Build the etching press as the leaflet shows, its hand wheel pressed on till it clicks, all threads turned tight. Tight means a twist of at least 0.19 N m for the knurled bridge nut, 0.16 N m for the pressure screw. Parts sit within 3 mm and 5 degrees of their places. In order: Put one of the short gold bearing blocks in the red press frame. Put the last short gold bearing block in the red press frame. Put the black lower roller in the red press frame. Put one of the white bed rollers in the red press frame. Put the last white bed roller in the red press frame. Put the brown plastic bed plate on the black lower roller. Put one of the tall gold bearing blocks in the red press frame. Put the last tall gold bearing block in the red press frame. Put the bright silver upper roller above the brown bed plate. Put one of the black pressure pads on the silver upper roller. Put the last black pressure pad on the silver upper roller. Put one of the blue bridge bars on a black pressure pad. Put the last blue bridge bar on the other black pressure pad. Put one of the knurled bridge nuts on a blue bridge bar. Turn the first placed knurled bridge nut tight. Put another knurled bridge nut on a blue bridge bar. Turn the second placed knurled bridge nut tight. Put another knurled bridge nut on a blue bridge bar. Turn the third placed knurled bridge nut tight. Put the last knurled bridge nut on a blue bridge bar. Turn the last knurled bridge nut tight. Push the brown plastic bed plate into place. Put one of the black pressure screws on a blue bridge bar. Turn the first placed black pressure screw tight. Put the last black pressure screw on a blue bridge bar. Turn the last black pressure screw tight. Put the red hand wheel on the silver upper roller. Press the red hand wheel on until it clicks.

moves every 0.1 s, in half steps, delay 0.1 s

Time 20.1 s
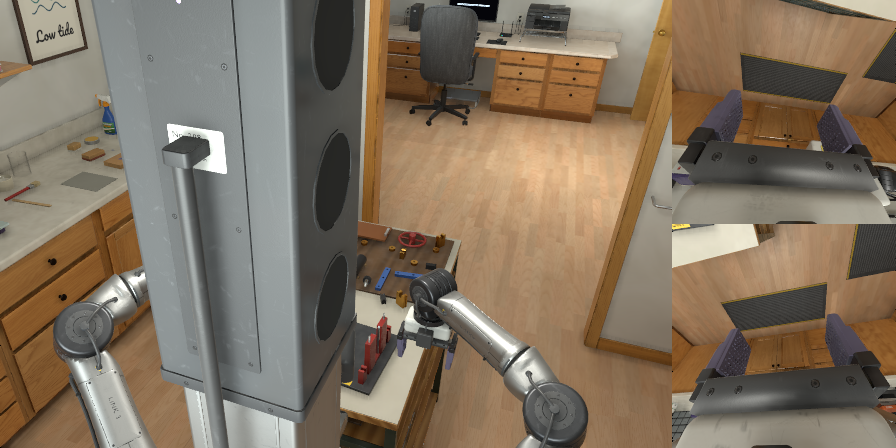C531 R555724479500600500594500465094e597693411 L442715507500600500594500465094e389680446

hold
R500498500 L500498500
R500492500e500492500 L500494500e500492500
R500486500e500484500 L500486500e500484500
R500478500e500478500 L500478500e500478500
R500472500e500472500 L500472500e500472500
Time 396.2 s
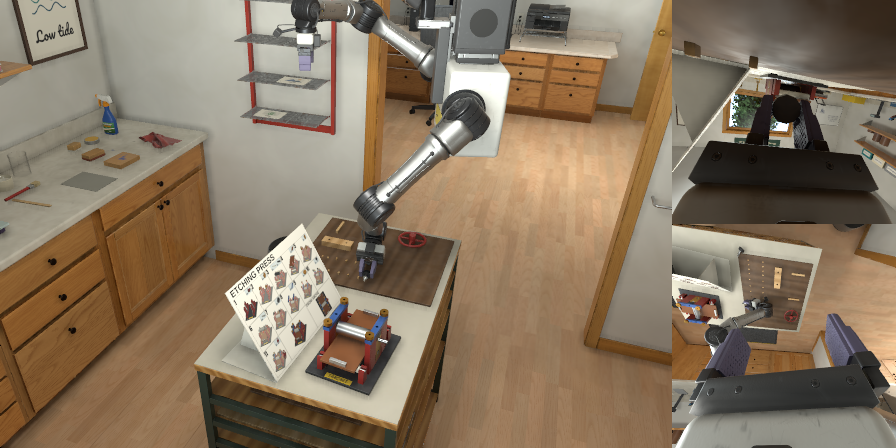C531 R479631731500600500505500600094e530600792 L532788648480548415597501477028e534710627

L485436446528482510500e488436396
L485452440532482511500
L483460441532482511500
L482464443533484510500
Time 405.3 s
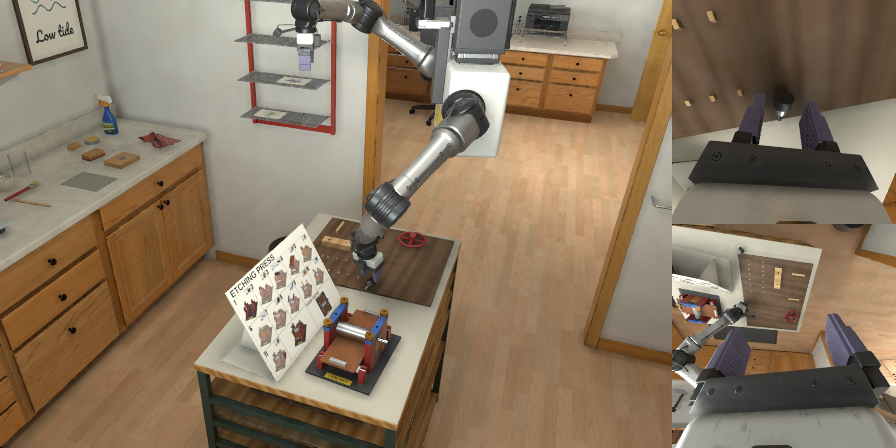C531 R478631731500600500505500600094e530600792 L537790649517597519576499435049e540686585

L499492497472498524500e493510513
L494490498472498524500
L497490497472500524500
L497490497472500524500
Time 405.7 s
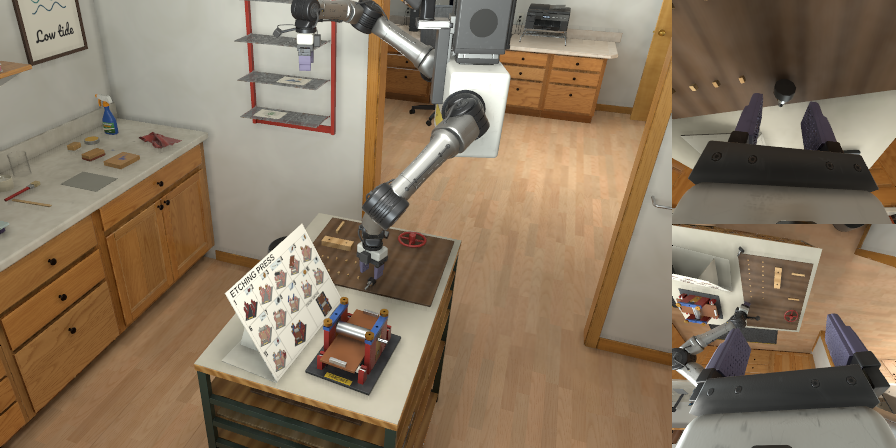C531 R479631730500600500505500600094e530600792 L536788648499600498577499436050e539688587

L499490497470500523500
L499490496470498523500
L497490497472498524500
L499488496472500524500
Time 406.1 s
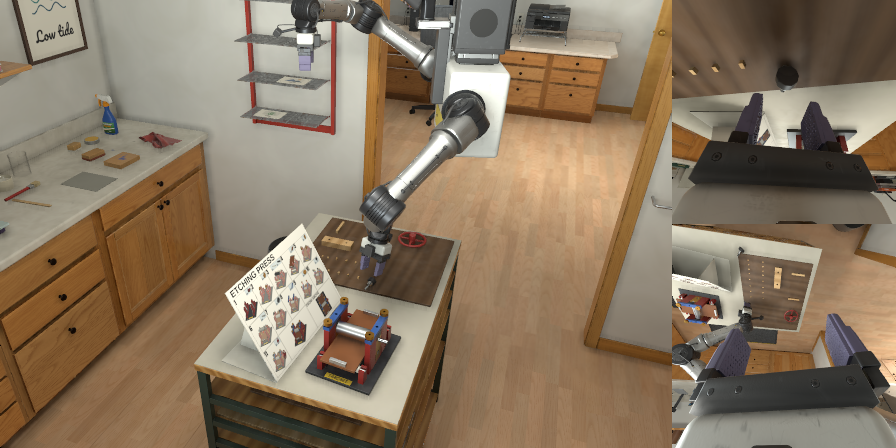C531 R478631730500600500505500600094e530600792 L536785647482596477577499436050e537692592

L499488497472500524500
L497488497472500524500
L497490497470500523500
L499496497473498522500
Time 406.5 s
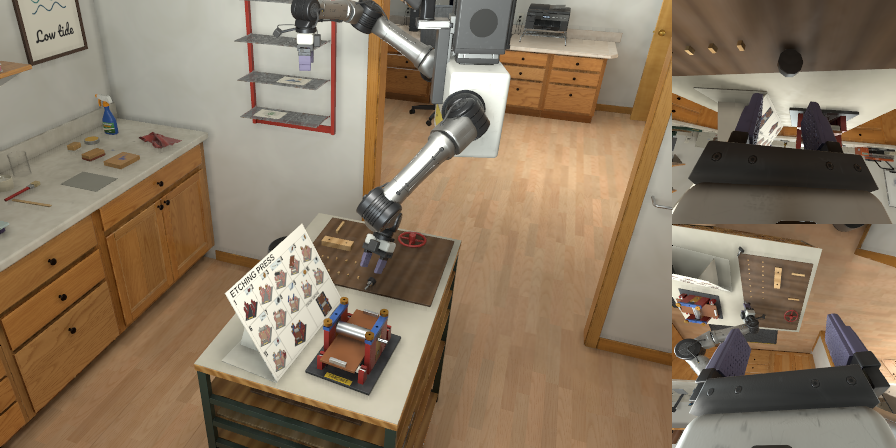C531 R478631730500600500505500600094e530600792 L535783647466585459577500436050e536697599

L500512500482498515500
L500522500488500509500
L500518500
hold
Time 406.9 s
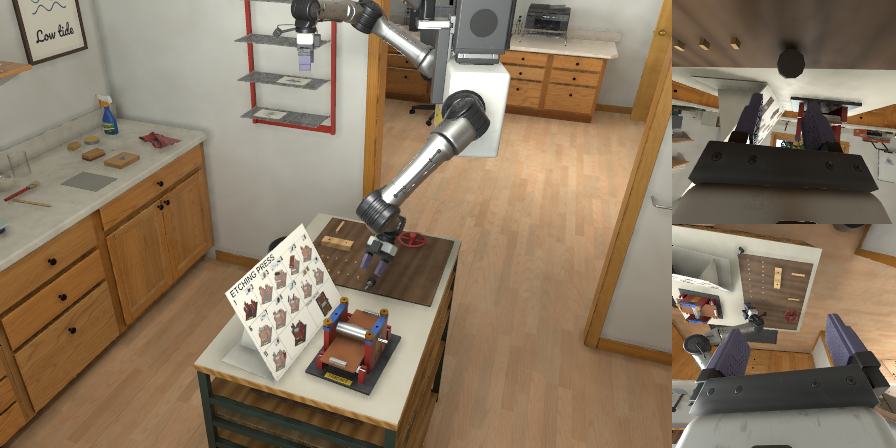C531 R479631730500600500505500600094e530600792 L535785647458575449577500436050e536703606

hold
hold
L500514500
L501528498502498501500e503508510
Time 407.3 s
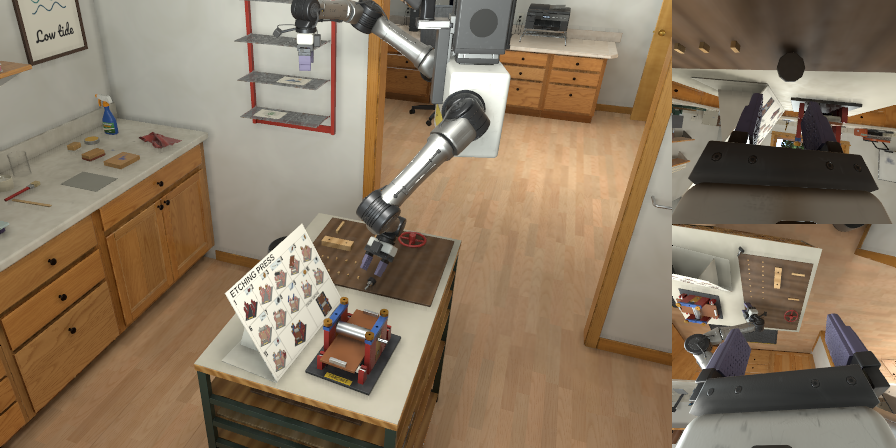C531 R479631730500600500505500600094e530600792 L535786647458575449577500436050e536703607

L502536501
L500536500
L500534500
L500530500
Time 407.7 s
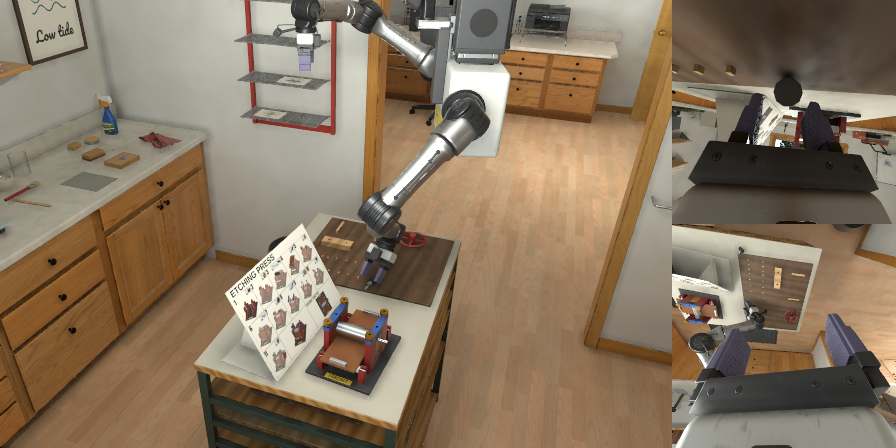C531 R479631731500600500505500600094e530600792 L535793646458575449578500437050e537706609

L499518502
L499506502
hold
L500500500501500498460
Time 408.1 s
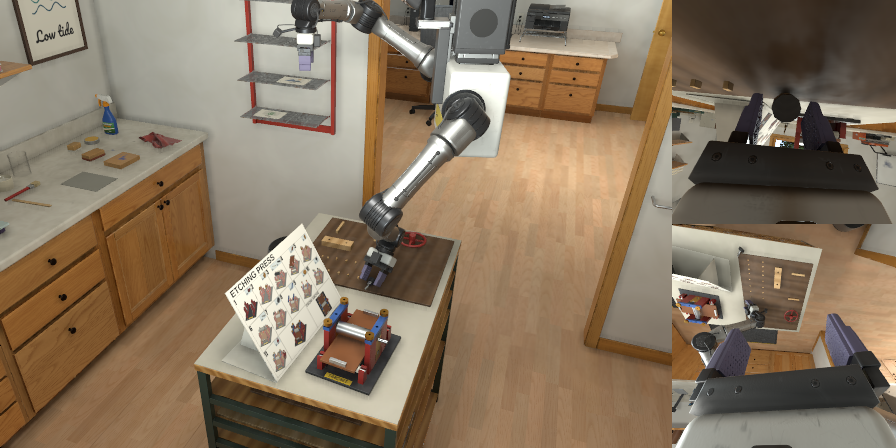C531 R478631730500600500505500600094e530600792 L535796646458575449578500437050e538708611

L500500500501500498460
L500500500500500500460
hold
L500500500500500500460
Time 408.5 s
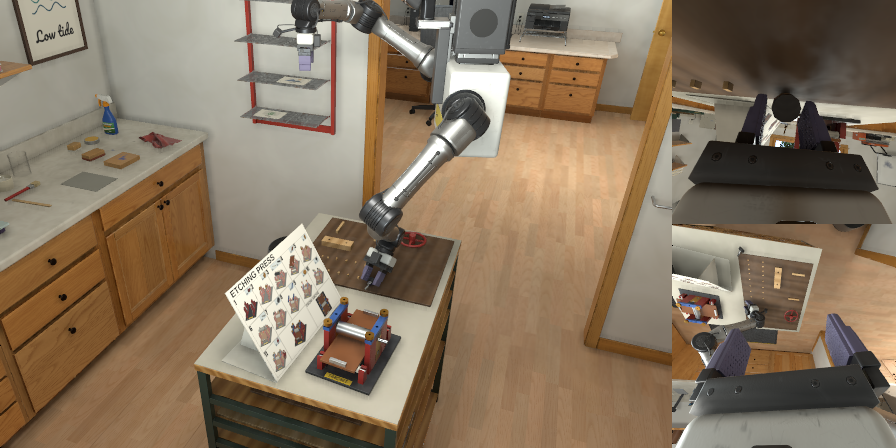C531 R479631730500600500505500600094e530600792 L535797646459576449578500437036e538708611

hold
hold
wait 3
L501482498
L496460494503500499500
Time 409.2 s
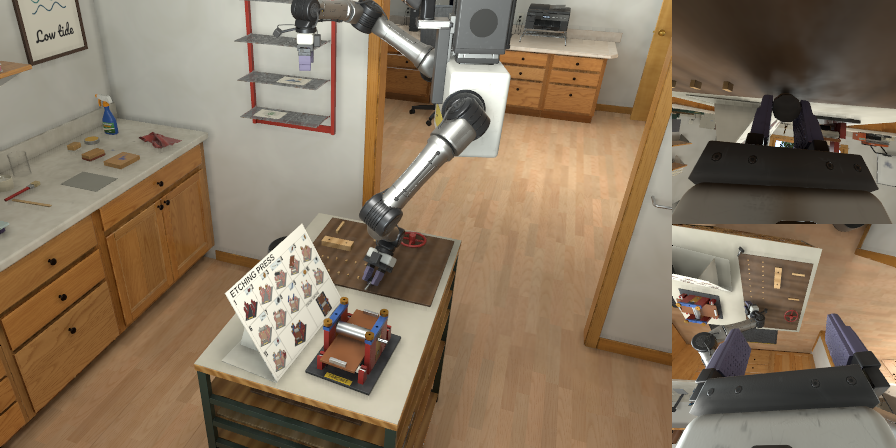C531 R479631730500600500505500600094e530600792 L535797646459576449578500437028e538708611

L480442480508500494500
L462434463515500488500
L449434448519502481500e487408412
L444440444524502479500e498402410
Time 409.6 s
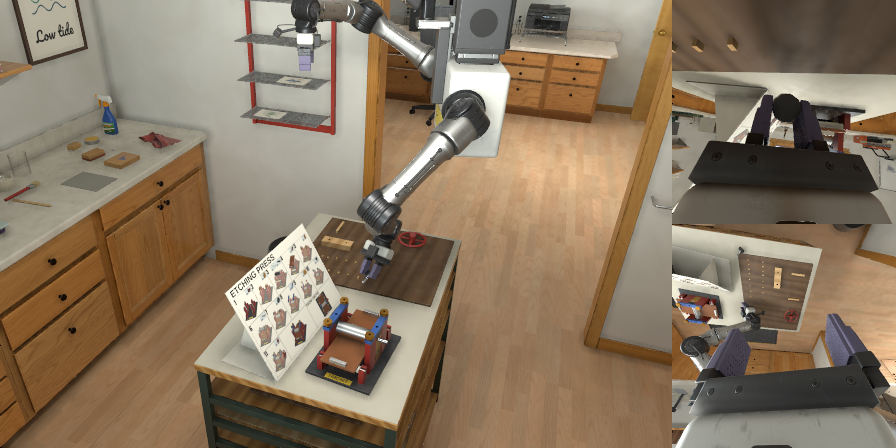C531 R479631731500600500505500600094e530600792 L531786643462580454578500437028e536699601

L443444439524500479500
L444446436524500479500
L446448432527500478500
L450450431530500477500
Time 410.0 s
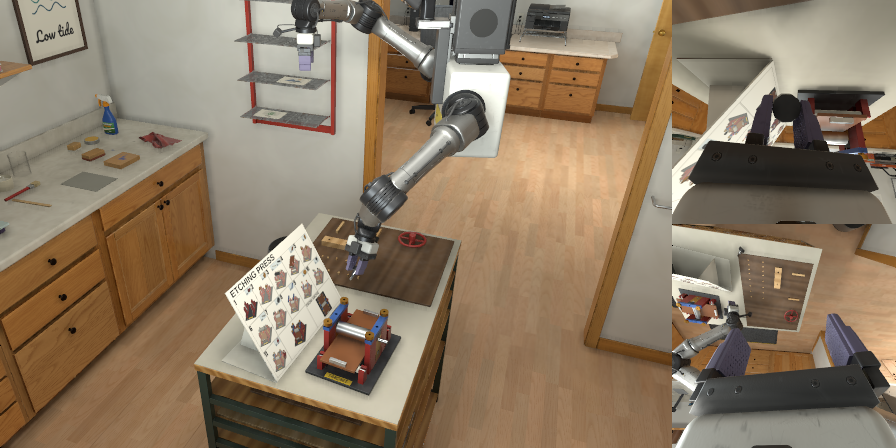C531 R479631730500600500505500600094e530600792 L519774630475592469577500437028e538678582

L456452427527500478500
L459456424527500478500
L467464420528502476500e555462454
L472468418528502476500
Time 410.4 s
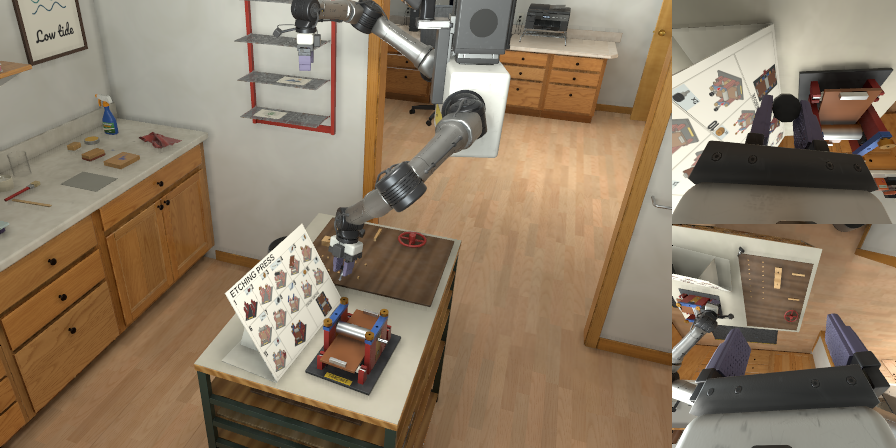C531 R479631730500600500505500600094e530600792 L510763614492599489577500437028e547663569

L481474417528500476500
L484476414527500478500
L494482411528500476500
L498488410528502476500
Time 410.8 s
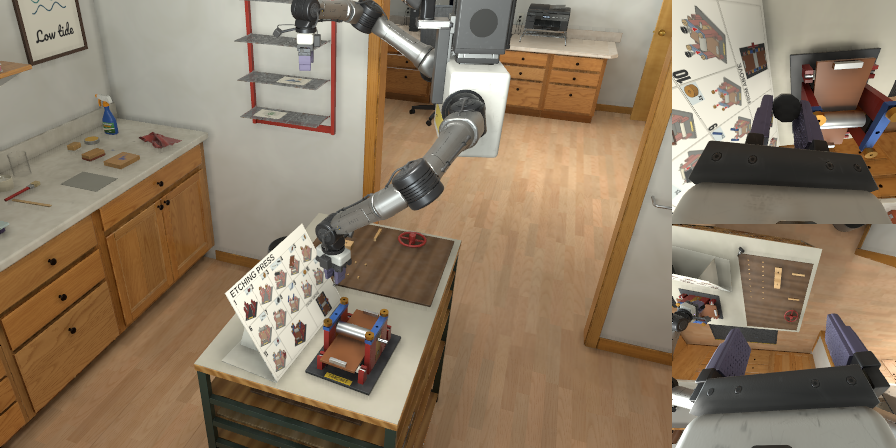C531 R478631730500600500505500600094e530600792 L505757597509599510577500437028e556659562

L500490411528502476500
L503494410528502476500
L505506421524500479500
L503518439518500485500
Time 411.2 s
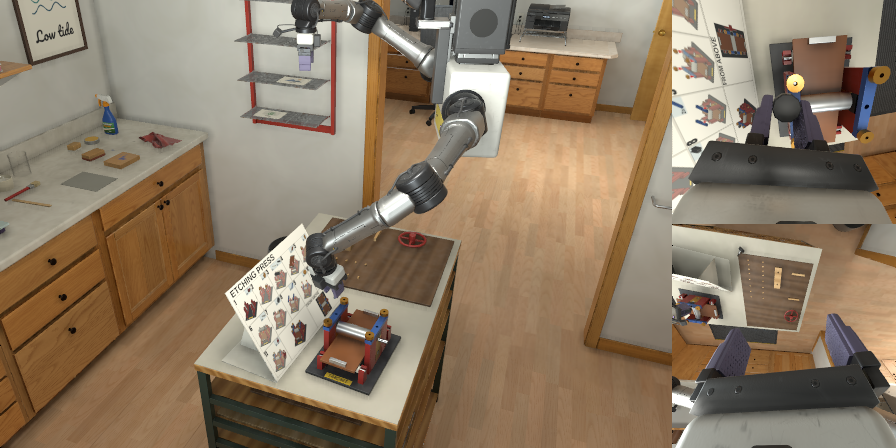C531 R479631730500600500505500600094e530600792 L505755577526592530577499436028e557662562

L502526465510500491500
L502526488
L503518499
Le490498503
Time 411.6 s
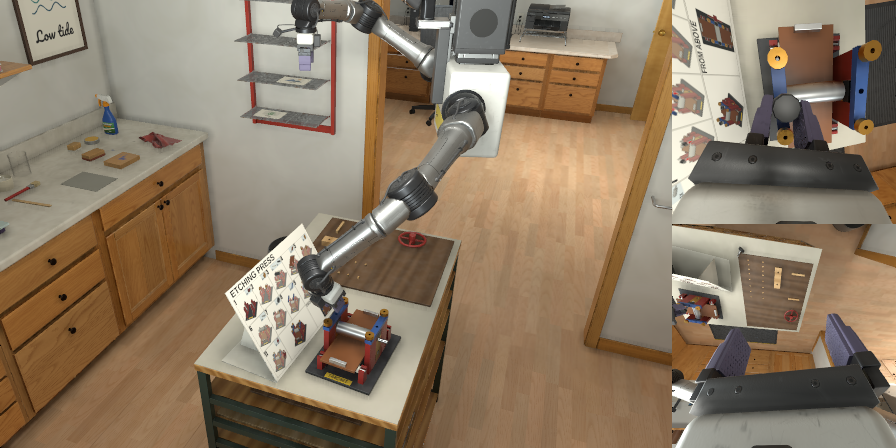C531 R478631730500600500505500600094e530600792 L506759569532586539577500436028e553669566

L498500499
hold
hold
L499504502500502500500
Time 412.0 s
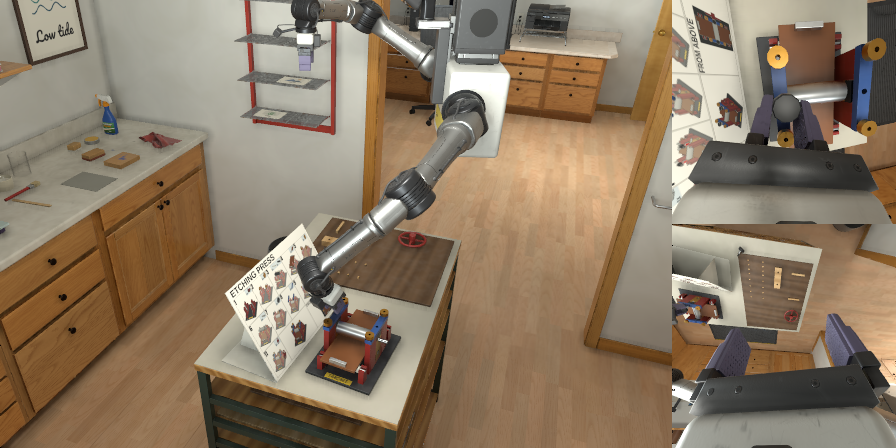C531 R479631730500600500505500600094e530600792 L506760569532587538577499436028e552669567

L499508502501504498500
L499512502
L499514502
hold
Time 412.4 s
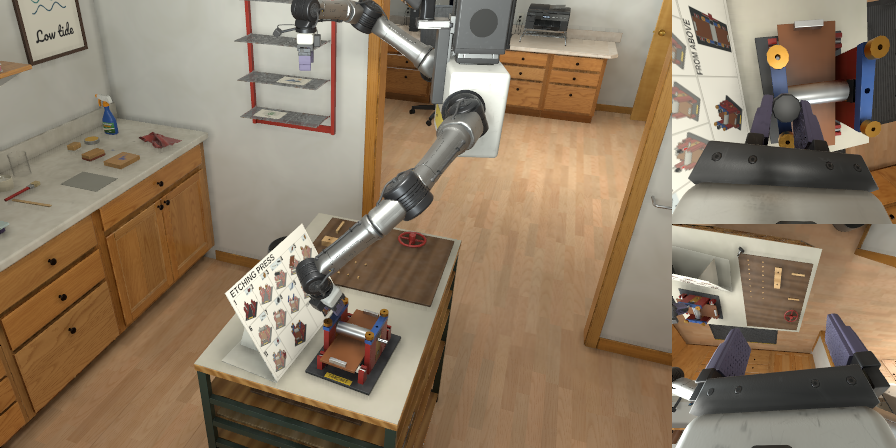C531 R479631730500600500505500600094e530600792 L506762569534586538576499435028e551670568

L500504500
hold
hold
L500504500
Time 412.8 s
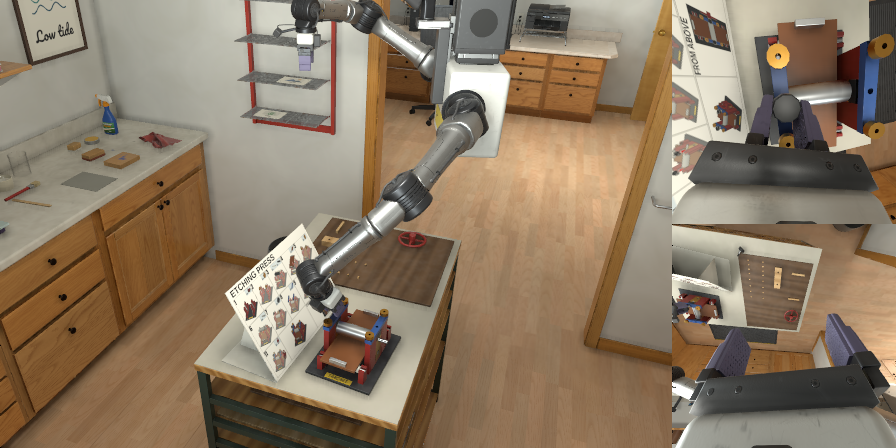C531 R479631730500600500505500600094e530600792 L506763569534586538576499435028e550671569

L500508500
L500510500
L500510500
hold
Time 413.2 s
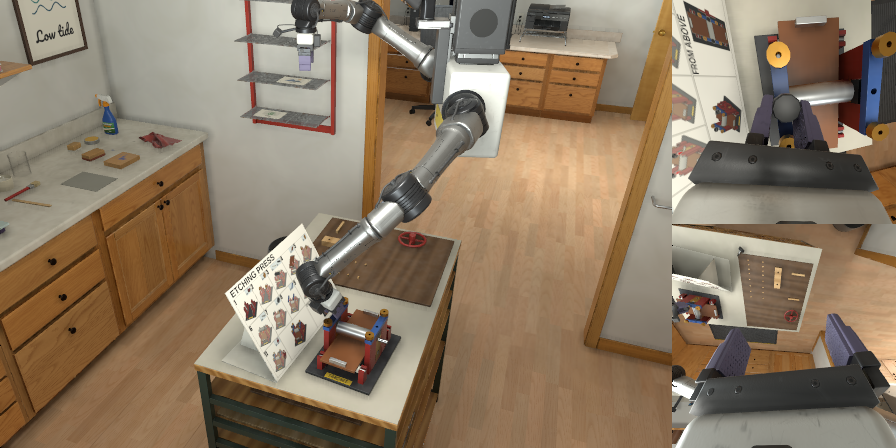C531 R479631730500600500505500600094e530600792 L506765569534586538576499435028e550672569

hold
L500500500
hold
L500500500500500500510
L500500500500500500509
hold
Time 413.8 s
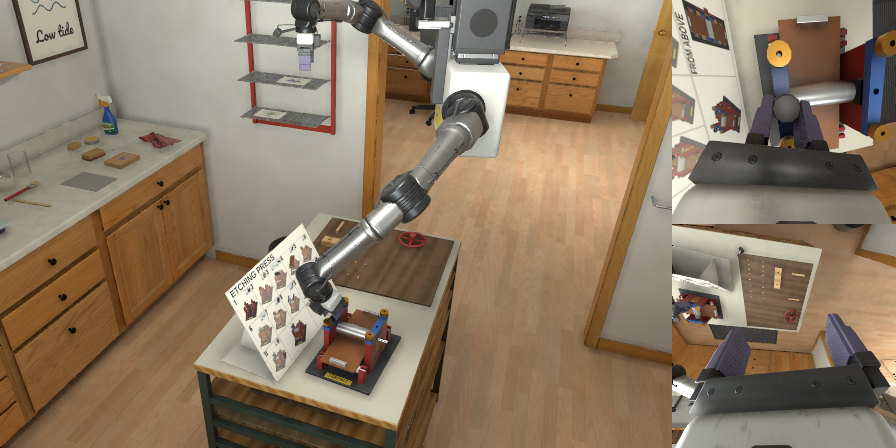C531 R478631730500600500505500600094e530600792 L505765569534586538576499435028e550673570

hold
hold
L502500501494500504500
L502498501488500509500
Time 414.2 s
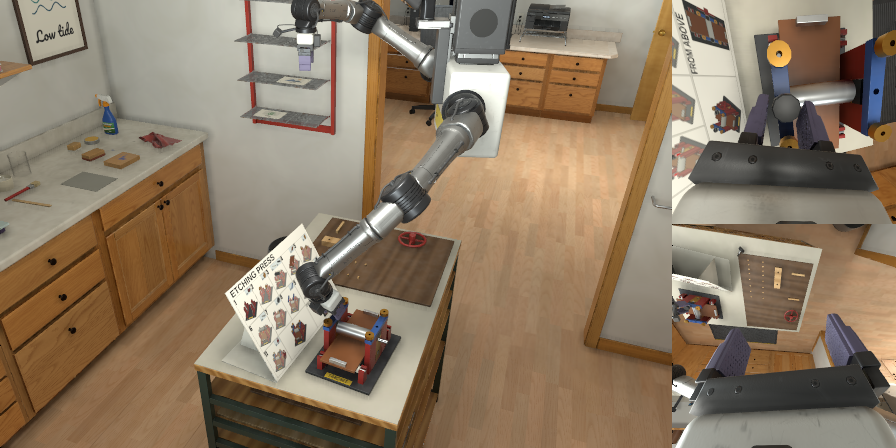C531 R478631730500600500505500600094e530600792 L505765569533586538576499435037e550673570

L502494501481500517500
L501494503477500522500
L503494503474500525500
L503496503472500526500
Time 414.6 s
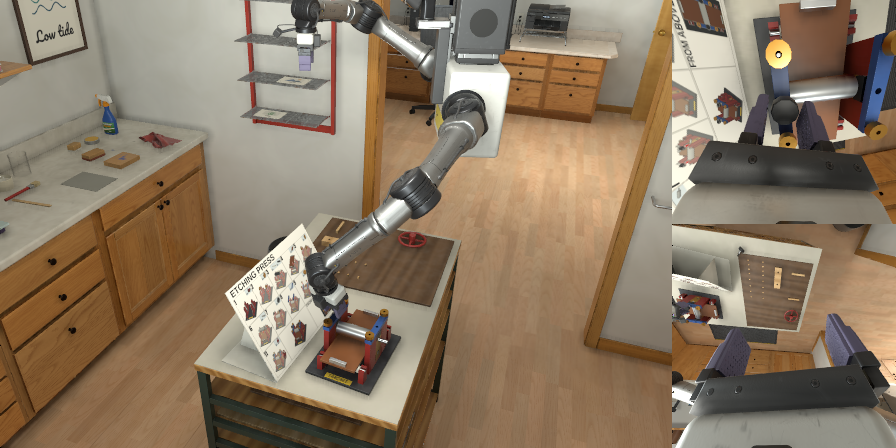C531 R479631730500600500505500600094e530600792 L506764569522594524576499435037e555667565

L501496503472500526500
L501498503474500525500
L501498503481500519500
L501500503487494512500
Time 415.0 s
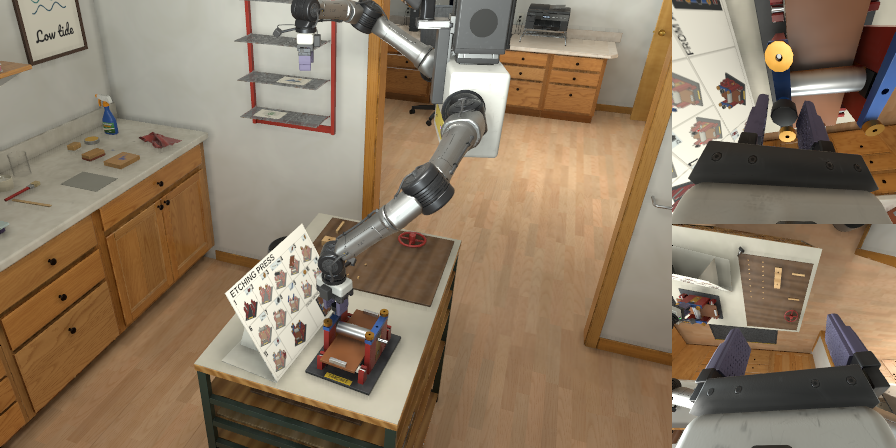C531 R478631730500600500505500600094e530600792 L506764570504600505576500435037e562661560

L499500502494454506500e501492498
L502500501497412501500
L500500500500392500500
L500500500500388500500
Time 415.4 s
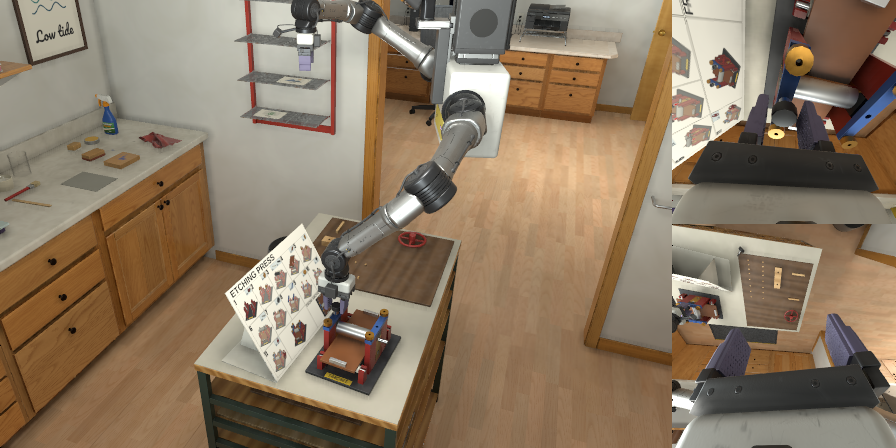C531 R478631730500600500505500600094e530600792 L506764570500600500596500472037e563659559

L500500500500386500500e497498501
L498500499502386501500
L498500499502388501500
L503500499501388498500
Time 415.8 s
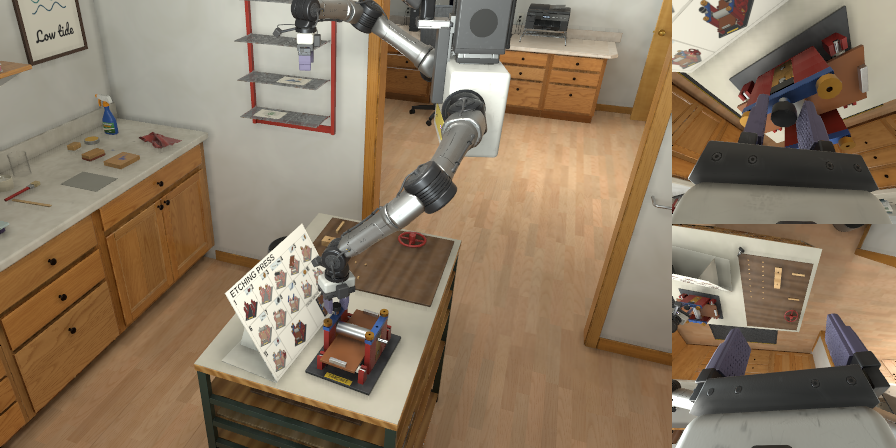C531 R478631730500600500505500600094e530600792 L506764570499600500585501552037e563660559

L502500501501388498500e500498500
L500500500502388501500
L497500501502386501500
L500500500501386498500e497498501
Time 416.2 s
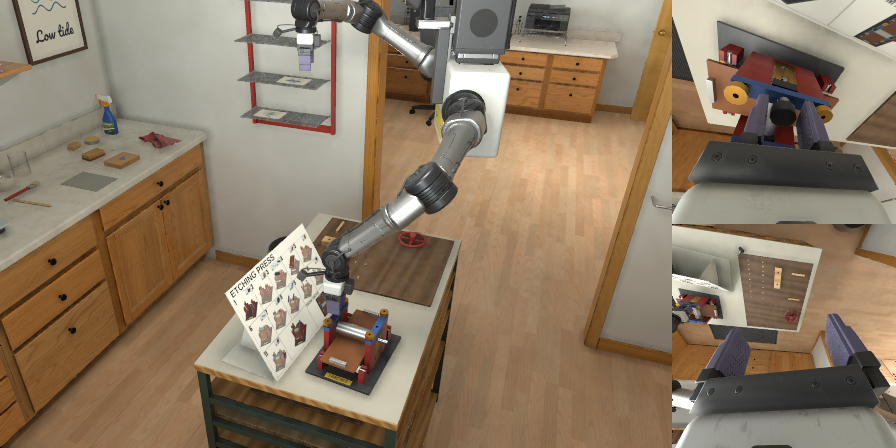C531 R478631731500600500505500600094e530600792 L506764570499600500520500598037e563660559

L500500500501388498500
L498500499500396500500
L503500499500432500500
L500500500
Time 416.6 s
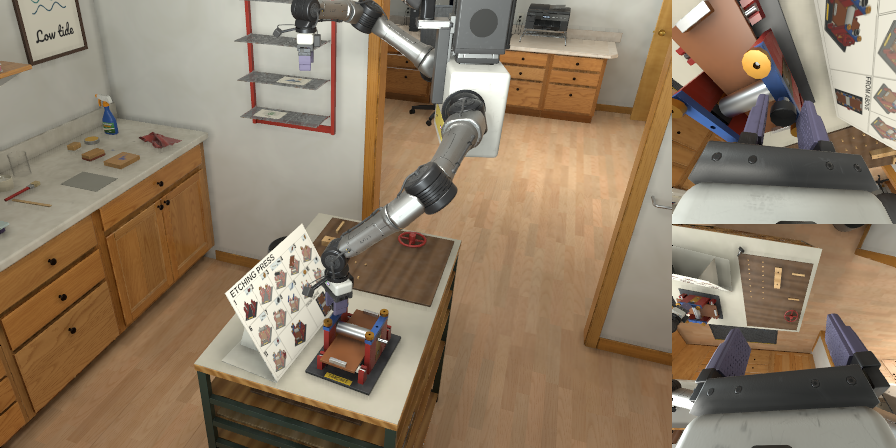C531 R479631730500600500505500600094e530600792 L506764570500600500446500584037e563660559

L500500500
L499500502500500500463
hold
hold
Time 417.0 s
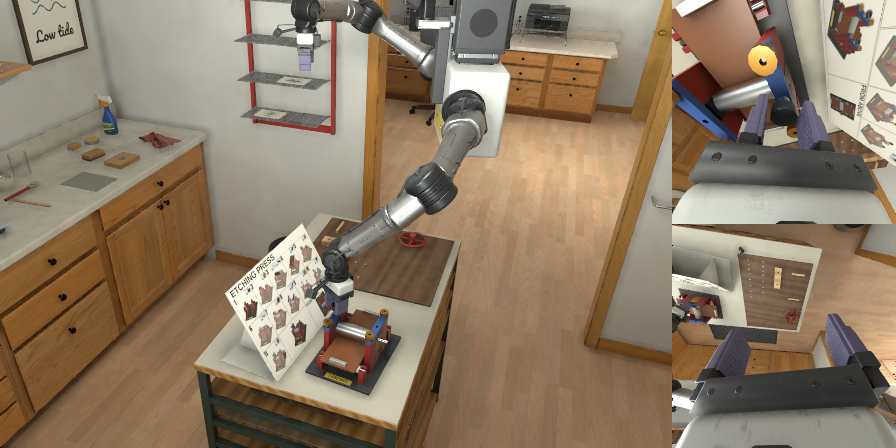C531 R479631730500600500505500600094e530600792 L506764570500600500442500581037e563660559

hold
hold
hold
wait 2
L499500502500544500500
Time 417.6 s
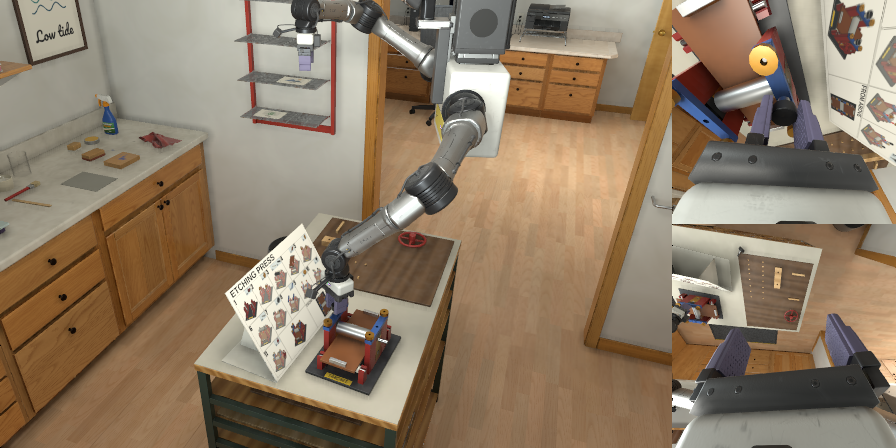C531 R479631730500600500505500600094e530600792 L507764570500600500442500581028e563660559

L499500502500586500500e500496500
L499500502500602500500
L499500502500604500500
L499500502500604500500e500496500
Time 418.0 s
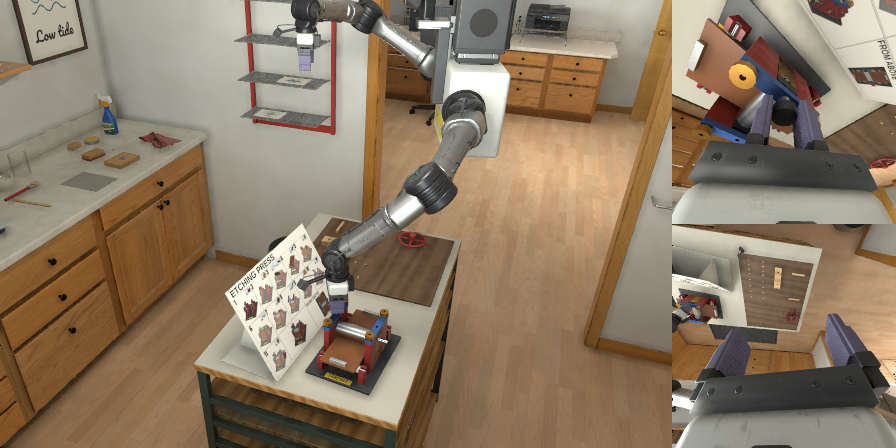C531 R479631730500600500505500600094e530600792 L507764570500600500496500600028e563660559

L499500502500604500500
L499500502499604502500
L499500502499604502500
L499500502500604500500e497496501
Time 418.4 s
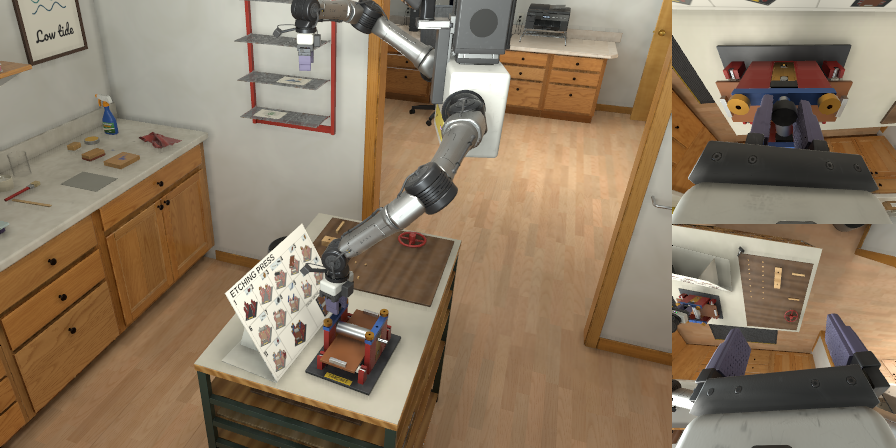C531 R479631730500600500505500600094e530600792 L507764570500600500566500575028e563660559

L499500502500604500500
L499500502499604502500
L499500502499604502500
L499500502499604502500e496496501
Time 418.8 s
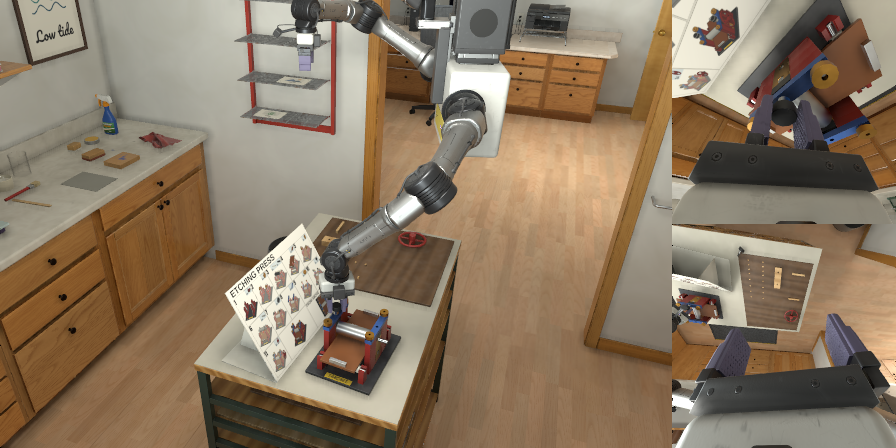C531 R479631730500600500505500600094e530600792 L506764570500600500600499509028e563660559

L499500502499604502500
L501500503499604502500
L501500503499604502500
L501500503500604500500
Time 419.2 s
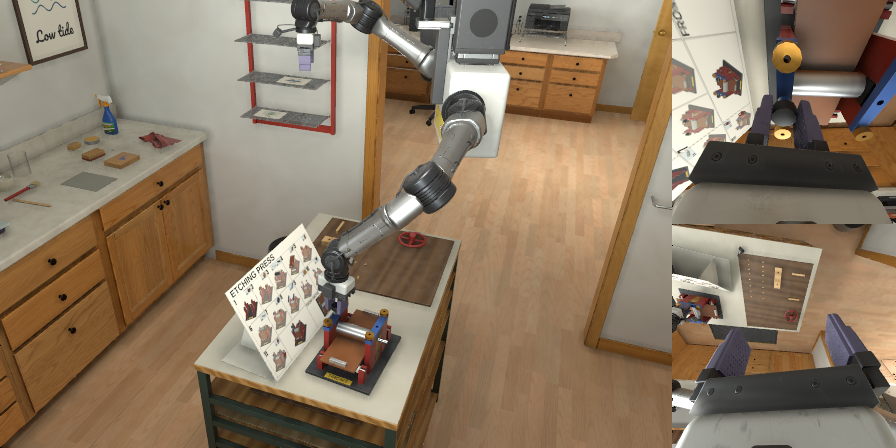C531 R478631730500600500505500600094e530601792 L506764570500600500578499438028e562660559

L501500503500604500500e500496500
L501500503500604500500
L501500503500596500510
L501500503500562500506
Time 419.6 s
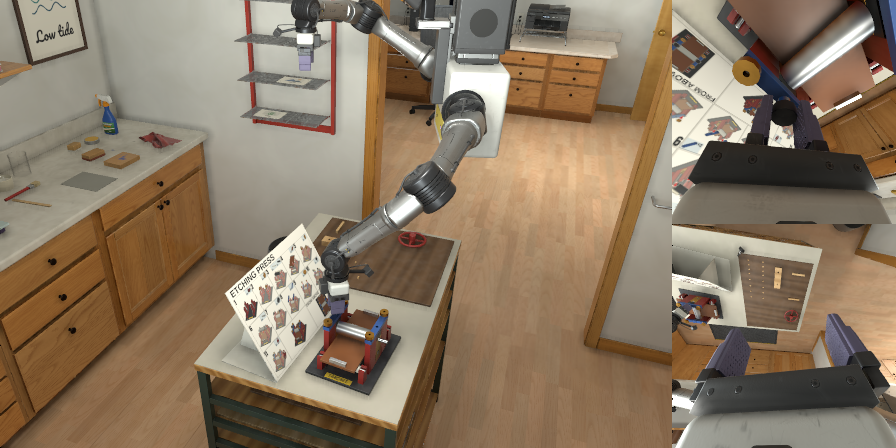C531 R479631730500600500505500600094e530600792 L506764570500600500514500401028e562660559

L501500503500524500500
hold
hold
hold
hold
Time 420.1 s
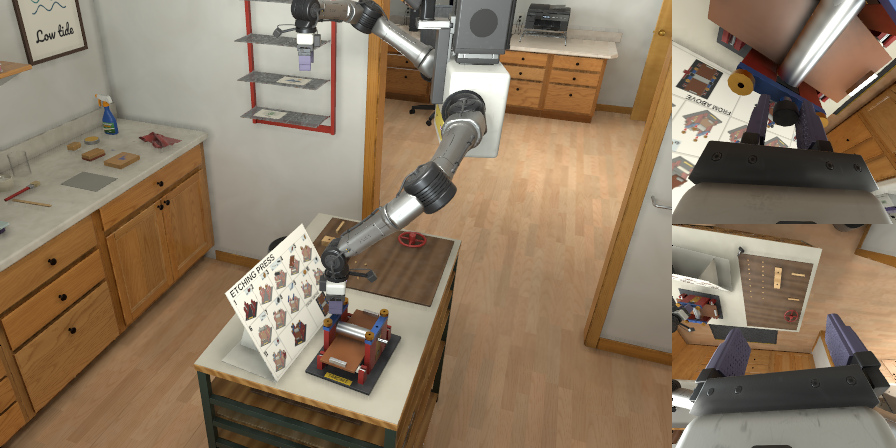C531 R479631730500600500505500600094e530600792 L506764570500600500496500400034e563660559

L501500498
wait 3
L500500500500454500500e497496501
L500500500500406500500
L498500499502388501500
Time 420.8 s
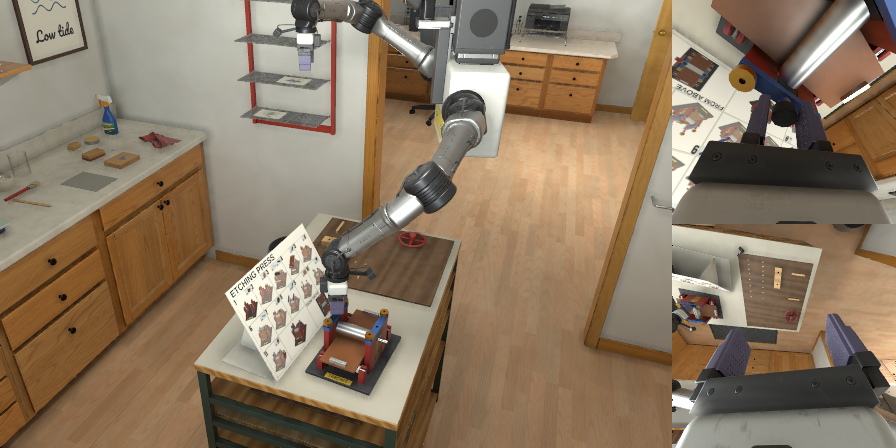C531 R479631730500600500505500600094e530600792 L507764570500600500518500402034e563660559

L500502500502386501500e500500500
L502500501500386500500
L499500502500386500500
L500500500500386500500
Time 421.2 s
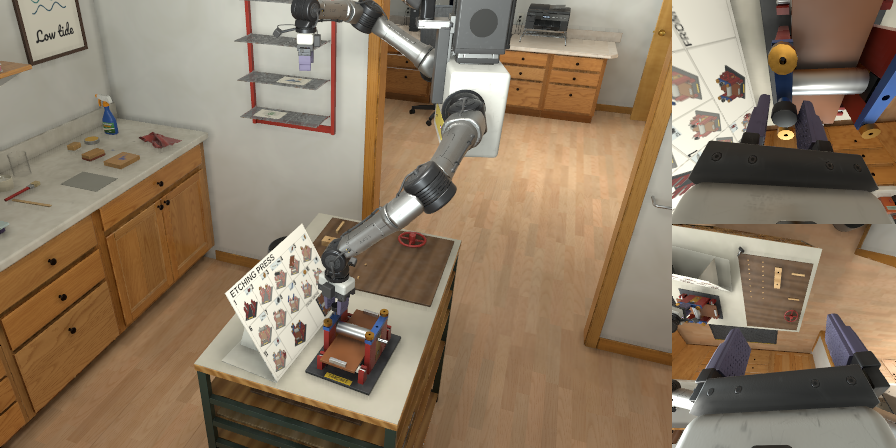C531 R478631731500600500505500600094e530600792 L506764570500600500585500447034e563660559

L501500498500386500500e500498500
L500500500500386500500
L499500502502386501500
L500500500502388501500e500498500
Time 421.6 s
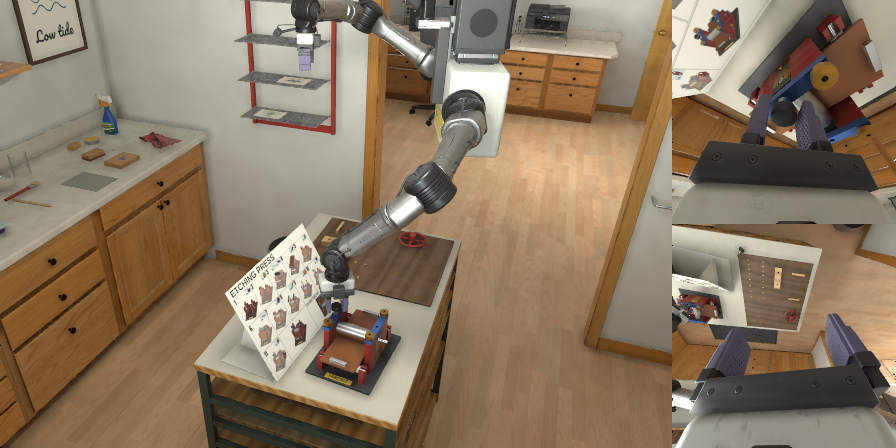C531 R478631730500600500505500600094e530600792 L506764570500600499596500528034e563660559

L501500498500388500500
L498498499500386500500
L502500501501384498500
L502500501502386501500e496498501
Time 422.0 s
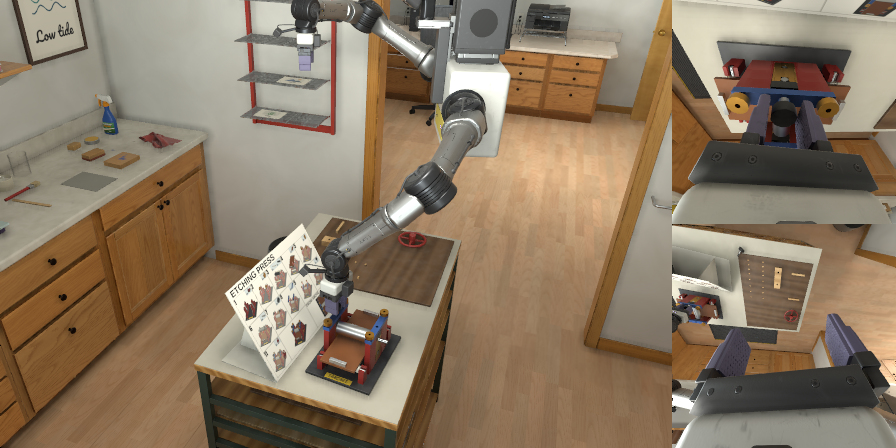C531 R479631730500600500505500600094e530600792 L506764570500600499544501590034e563660559

L499500502500386500500
L497500501500386500500
L500500500500386500500
L501500498500386500500
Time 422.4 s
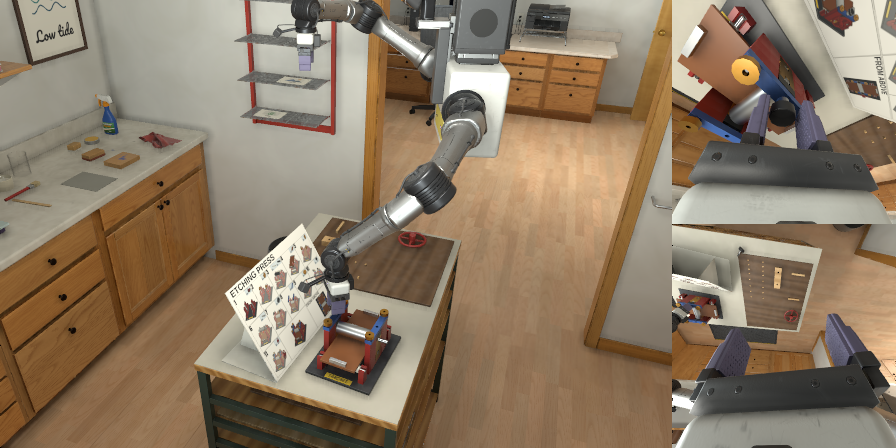C531 R478631731500600500505500600094e530600792 L506764570501600499462501593034e563660559

L501500498502386501500e503498499
L500500500502386501500
L500500500500388500500
L502500501500388500500e500498500
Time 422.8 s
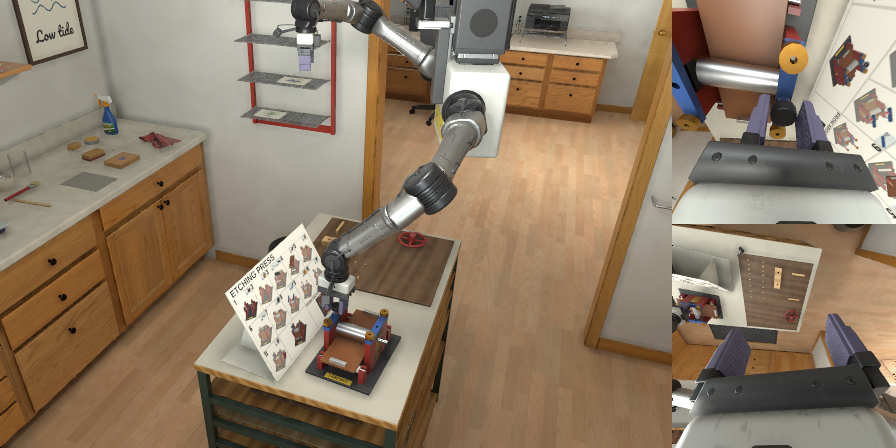C531 R478631730500600500505500600094e530600792 L506764570501600500406500534034e563660559

L500500500500386500500
L497500501500386500500
L499502502500394500500
L500500500500432500500
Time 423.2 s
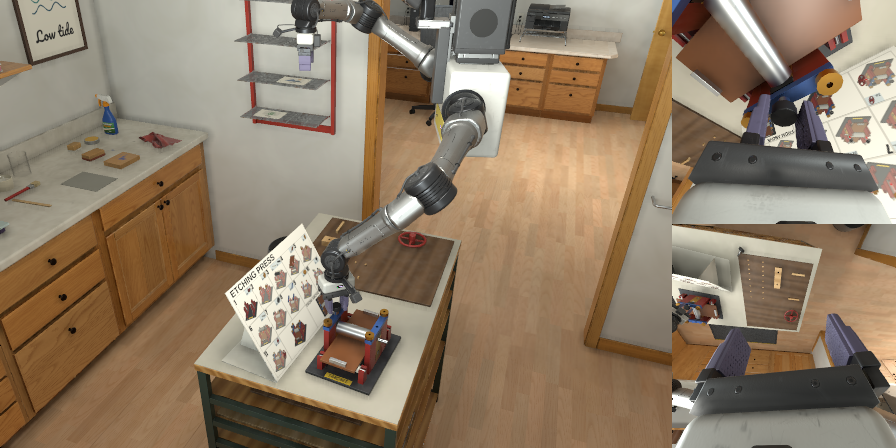C531 R479631730500600500505500600094e530600792 L506764570501600500411500454034e563661559

L503500499500474500500
L500498500
L500498500500500500466
hold
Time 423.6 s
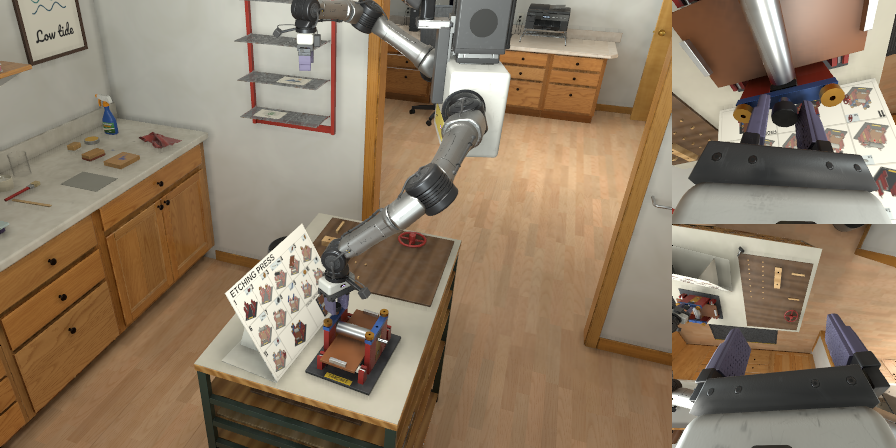C531 R479631730500600500505500600094e530600792 L507764570501600500423500437034e564661559

L500500500
hold
hold
hold
L499500502500508500500
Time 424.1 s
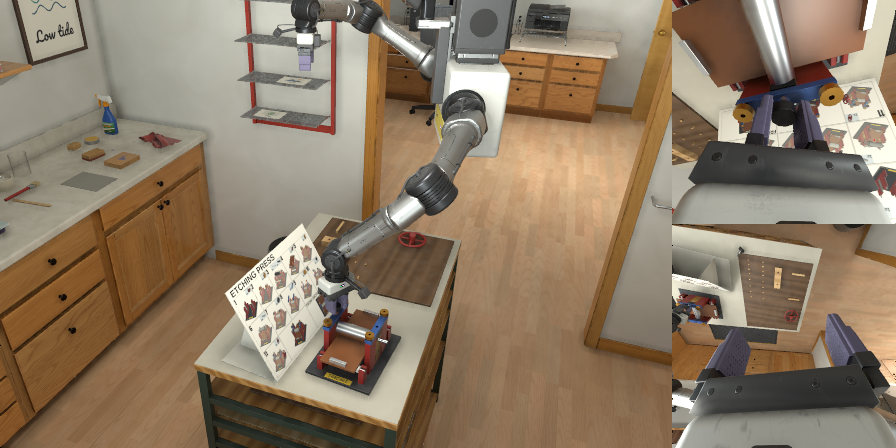C531 R478631730500600500505500600094e530600792 L506764570501600500423500437029e564661559

L499502502500548500500e497494501
L499502502500590500500
L499502502500610500500
L500502500500612500500e500498500
